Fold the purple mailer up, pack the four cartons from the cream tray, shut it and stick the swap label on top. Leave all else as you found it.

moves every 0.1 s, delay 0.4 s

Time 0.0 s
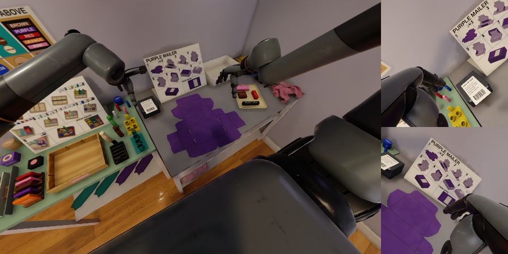C555 R544596374500600500453500588096t517487622i529606624m506607625r482607621e586492290 L438594359500600500546500411096t517513622i529394623m506393625r482393621e395549264 E472555

hold
B499500502
B498500508
B495500518
B493500528
R498499499 L498499498 B491500536
B488500542
L499500499 B486499549
B484499556
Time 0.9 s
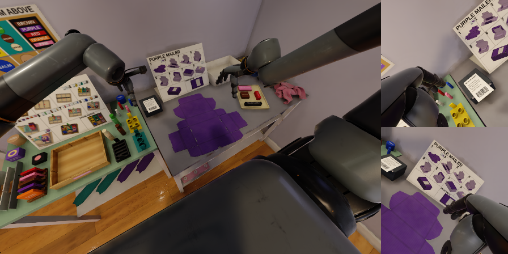C555 R544596374500600500453500588096t517487622i529606624m506607625r482607621e586492289 L438594359500600500546500411096t517513622i529394623m506393625r482393621e395549264 E472555

R500499499 B483499562
B481499567
L499500499 B480499572
B479498576
L500499499 B478498579
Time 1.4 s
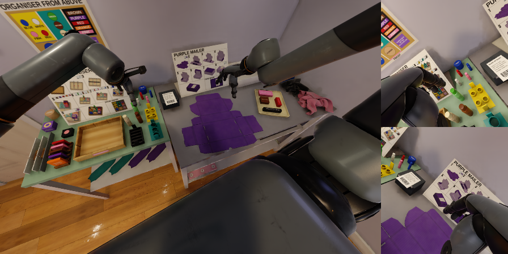C555 R544596374500600500453500588096t517487622i529606624m506607625r482607621e586492290 L438594359500600500546500411096t517513622i529394623m506393625r482393621e395549264 E472555

B477498580
R500500500 B477498580
R500500500 B478498581
B478498580
B478498577
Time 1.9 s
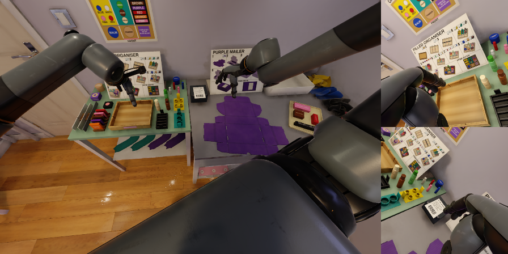C555 R544596374500600500453500588096t517487622i529606623m506607625r482607621e586492290 L437594359500600500546500411096t517513622i529394623m506393625r482393621e395549264 E472555

B478498575
B480498572
B481498567
R501500500 B482499562
B484499556
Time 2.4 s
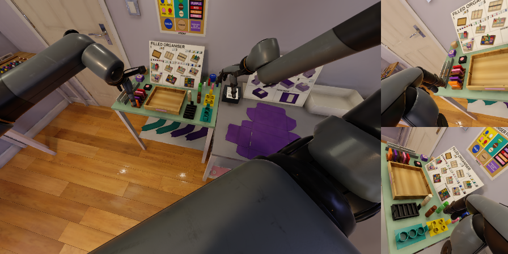C555 R544596374500600500453500588096t517487622i529606624m506607625r482607621e586492290 L438594359500600500546500411096t517513622i529394623m506393625r482393621e395549264 E473555

B486499551
L501500501 B488499544
B490499536
R501500500 B492499528
B494499521
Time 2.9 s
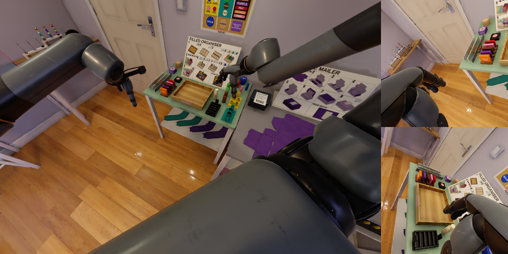C555 R544596374500600500453500588096t517487622i529606623m506607625r482607621e586492290 L437593359500600500546500411096t517513622i529394623m506393625r482393621e395549264 E472555

L502500500 B497499512
R502501500 L502500501 B497499504
B490499501
R501500500 B478499500
B465500498
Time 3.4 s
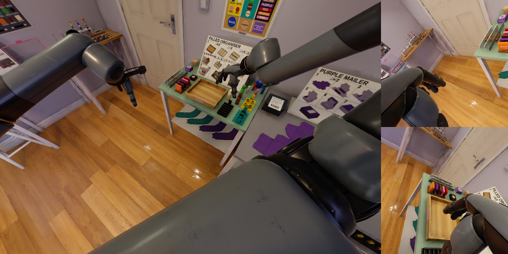C555 R544595374500600500453500588096t517487622i529606623m506607625r482607621e586492290 L438593359500600500546500411096t517513622i529394623m506393625r482393621e395549265 E472555

B453500494
B445500495
B441500497
B441500497
B444500497
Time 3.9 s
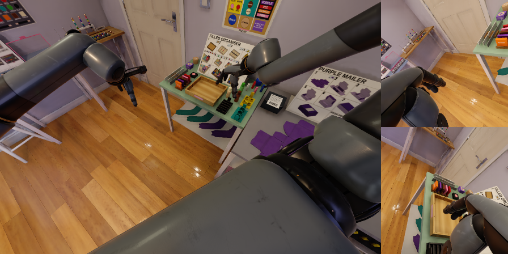C555 R545596373500600500453500588096t517487622i529606623m506607625r482607621e587492289 L438594359500600500546499411096t517513622i529394623m506393625r482393621e396549264 E473555

B450501497
B459501497
B471501498
B485501500
B496501498
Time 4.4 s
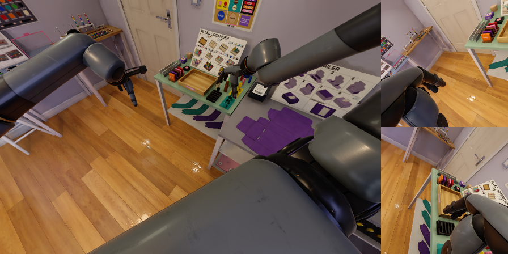C555 R545596374500600500453500588096t517487622i529606623m506607625r482607621e586492290 L438593359500600500546500411096t517513622i529394623m506393625r482393621e395549265 E472555

B501501494
B501501485
B500501475
B500501466
R503499498 L503498498 B500501459
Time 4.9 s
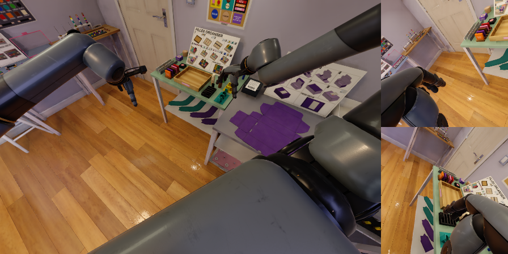C555 R545596374500600500453500588096t517487622i529606623m506607625r482607621e587492289 L438594359500600500546500411096t517513622i529394623m506393625r482393621e396549264 E472555

L502500501 B500501452
R500501501 B500501445
B500501439
B500501434
R502499499 B500501429
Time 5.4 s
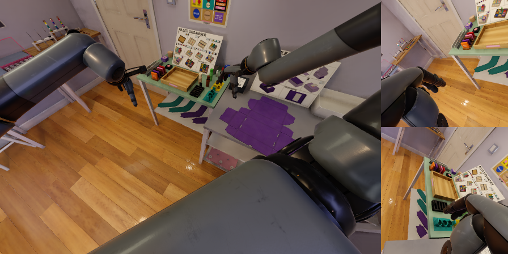C555 R545596374500600500453500588096t517487622i529606623m506607625r482607621e586492290 L438593359500600500546500411096t517513622i529394623m506393625r482393621e395549265 E472555

B500501425
L501500500 B500501422
B501501420
B501501418
B500501417
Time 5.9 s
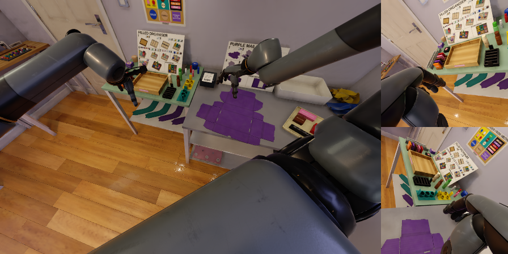C555 R545596374500600500453500588096t517487622i529606623m506607625r482607621e586492290 L438593359500600500546500411096t517513622i529394623m506393625r482393621e396549265 E472555

B500501418
B500501420
B500501422
B501501425
B501501430
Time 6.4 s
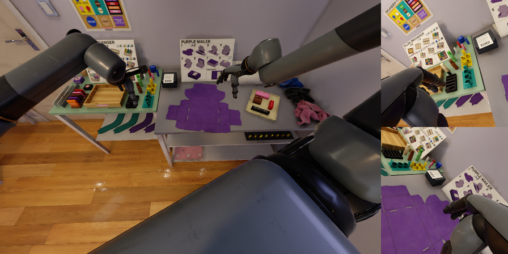C555 R545596373500600500453500588096t517487622i529606623m506607625r482607621e586492289 L439594359500600500546500411096t517513622i529394623m506393625r482393621e396549265 E472555

L499500500 B501501435
B501501440
B500501446
L499500499 B500501453
R499499499 B501501461
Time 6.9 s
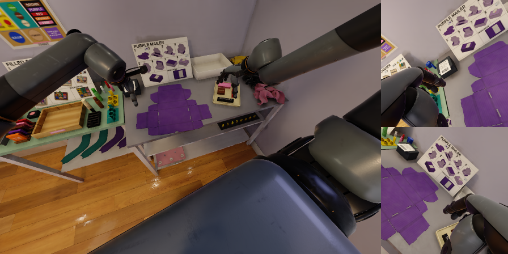C555 R545596373500600500453500588096t517487622i529606623m506607625r482607621e586492289 L439594359500600500546500411096t517513622i529394623m506393625r482393621e396549265 E472555

B501501468
R498500501 L498500500 B500501475
B500501484
R499500499 L499499499 B501501494
B506501499
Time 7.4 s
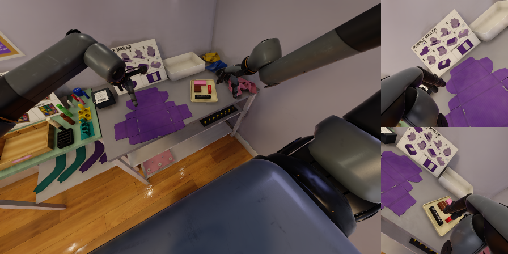C555 R545596374500600500453500588096t517487622i529606623m506607625r482607621e586492290 L438593359500600500546500411096t517513622i529394623m506393625r482393621e395549265 E472555

B517501500
B531501497
B543500491
R498503506 B551500488
B555499489
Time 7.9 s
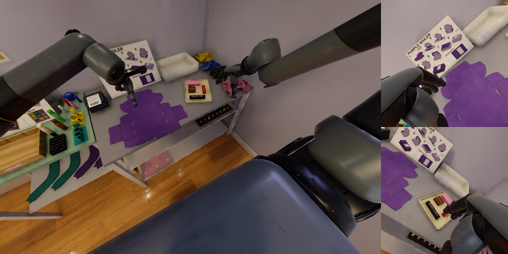C555 R544595374499600501453499588096t517487622i529606623m506607625r482607621e586492291 L438593360500600500546501411096t517513622i529394623m506393625r482393621e394549266 E472556

B556499489
L500499498 B552499491
B544498493
B532498493
B518498495
